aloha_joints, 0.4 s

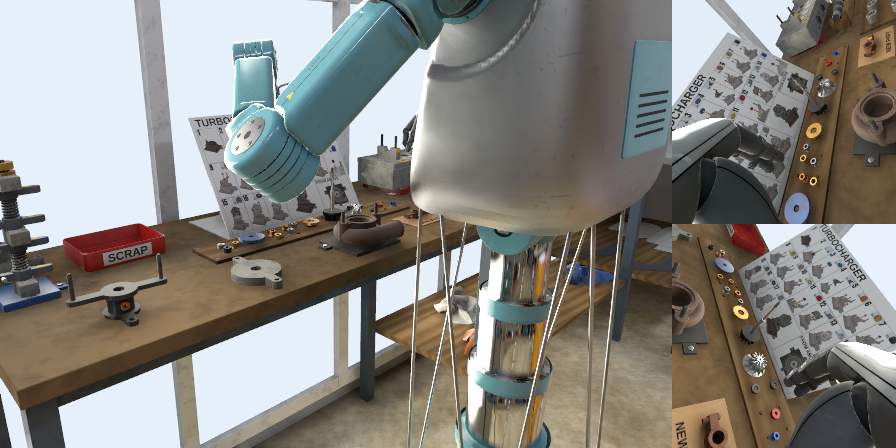R joints 9 49 -10 123 55 -75 -3, 396 -272 187, -3 -3 -100, 81 58 -4, 96, tips 15 -12 123, 21 106 124, 4 106 125. L joints 20 39 -18 121 54 -81 -8, 411 201 200, 0 0 -100, -69 72 0, 96, tips 15 12 123, 21 -106 124, 4 -106 125. Torso joints 455. Base. Camera -413 838 406, 69 -66 -30, -69 -72 0
[0.342, 0.680, -0.323, 2.111, 0.937, -1.412, -0.143, 1.00, 0.015, 0.012, 0.123, 0.021, -0.106, 0.124, 0.004, -0.106, 0.125, 0.160, 0.850, -0.182, 2.142, 0.956, -1.310, -0.057, 1.00, 0.015, -0.012, 0.123, 0.021, 0.106, 0.124, 0.004, 0.106, 0.125, 0.455, 0.000, 0.000, 0.000]

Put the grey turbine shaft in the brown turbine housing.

[0.341, 0.680, -0.322, 2.112, 0.938, -1.412, -0.143, 1.00, 0.015, 0.012, 0.123, 0.021, -0.106, 0.124, 0.004, -0.106, 0.125, 0.278, 0.725, -0.258, 2.139, 0.956, -1.395, -0.131, 1.00, 0.015, -0.012, 0.123, 0.021, 0.106, 0.124, 0.004, 0.106, 0.125, 0.455, 0.000, 0.000, 0.000]
